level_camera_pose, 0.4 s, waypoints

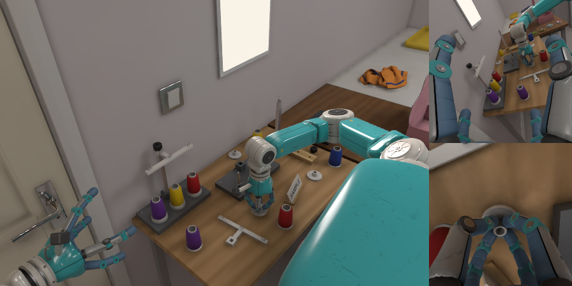R 98 791 765, 0 100 0, 20 0 98, 14, tips 0 -13 123, 13 0 124, 0 15 124, -16 0 124. L -235 496 442, 57 11 82, 79 -33 -51, 126, tips 0 73 123, 73 0 123, 0 -73 123, -73 0 123. Base. Camera 821, -3 58 82, 100 5 0
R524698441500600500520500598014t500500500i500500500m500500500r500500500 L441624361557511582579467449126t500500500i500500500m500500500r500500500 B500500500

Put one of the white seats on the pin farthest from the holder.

R517683451500600500509500600000t500512492i479500487m500480488r522500487 L441624360557511582579467449126 B499500500
